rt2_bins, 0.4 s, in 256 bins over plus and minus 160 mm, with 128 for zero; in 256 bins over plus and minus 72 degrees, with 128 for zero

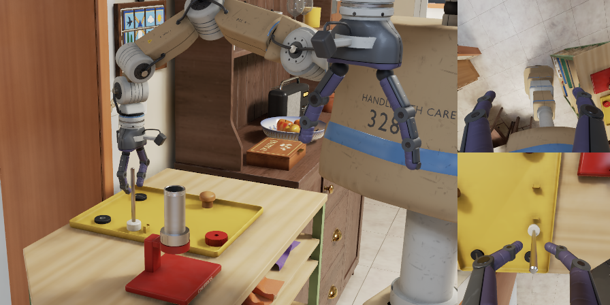R 147 -700 121, 0 0 -100, 94 34 0, 36, tips 0 -27 146, 0 26 146. L 404 68 434, 0 0 -100, 0 -100 0, 126, tips 0 75 146, 0 -74 147. Base. Camera 1030 451 633, -70 -66 -28, -69 72 2

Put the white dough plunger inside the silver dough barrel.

0 128 127 128 128 128 128 182 128 128 128 128 128 128 128 128 128 128 128 128 0 128 128 128 128 128 128 128 128 128
